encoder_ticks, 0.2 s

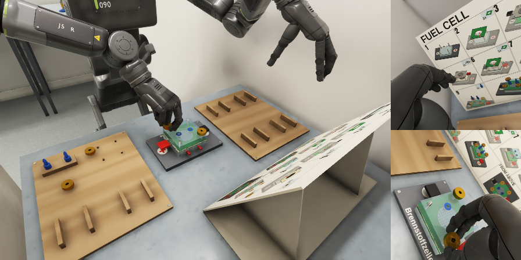R joints 94 30 -117 110 45 -45 71, 447 -34 62, 0 0 -100, 83 56 0, 17, tips 14 30 124, 24 62 125, 6 62 126, -10 42 56, -22 42 51. L joints 66 23 -36 82 24 -101 43, 619 224 235, 0 -1 -100, -94 -33 0, 96, tips 15 12 123, 21 -106 124, 4 -106 125, -13 -107 122, -28 -105 102. Torso joints 356. Base. Camera 889 -249 446, -63 45 -64, 56 83 3
3118,2389,712,3305,2559,1539,2850,17,14,30,124,24,62,125,6,62,126,-10,42,56,-22,42,51,2797,2308,1640,2978,2327,904,2541,96,15,12,123,21,-106,124,4,-106,125,-13,-107,122,-28,-105,102,356,0,0,2048

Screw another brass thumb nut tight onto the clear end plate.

3063,2322,780,3316,2518,1238,3173,2,17,45,119,22,52,122,6,53,122,-10,42,56,-22,42,51,2798,2308,1640,2977,2327,904,2540,96,15,12,123,21,-106,124,4,-106,125,-13,-106,122,-28,-105,102,355,0,0,2048
